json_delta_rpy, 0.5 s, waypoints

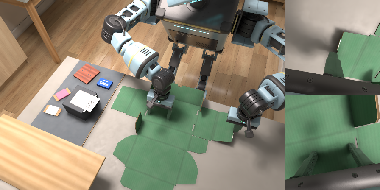R 577 -17 16, 21 0 -98, 2 -100 0, 80. L 541 315 43, -1 1 -100, 4 -100 -1, 0. Base. Camera 1071 152 941, -51 -25 -83, -38 92 -5

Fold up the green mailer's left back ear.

{"right": {"position": {"x": 0.1, "y": 0.2, "z": -13.0}, "rotation": {"roll": 0.0, "pitch": 0.6, "yaw": 0.0}}, "left": {"position": {"x": 3.7, "y": -22.5, "z": 21.7}, "rotation": {"roll": -0.9, "pitch": 0.0, "yaw": -0.3}}, "base": {"forward": 0.0, "left": 0.1, "turn_left": 0.0}}
